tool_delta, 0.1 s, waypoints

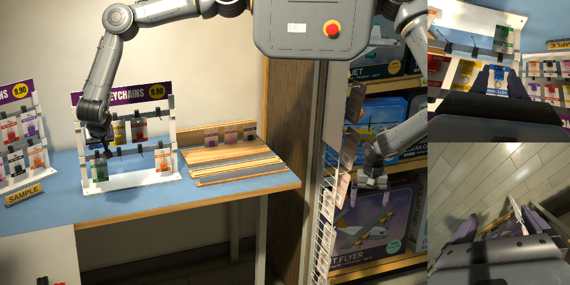R 523 965 1489, 0 100 0, -99 0 17, 94. L -418 780 1608, -23 70 67, -95 -1 -31, 41. Base. Camera 992, -1 44 90, 100 1 0

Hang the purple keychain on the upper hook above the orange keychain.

R499500499500499500500 L524440486501499499501 B500500500
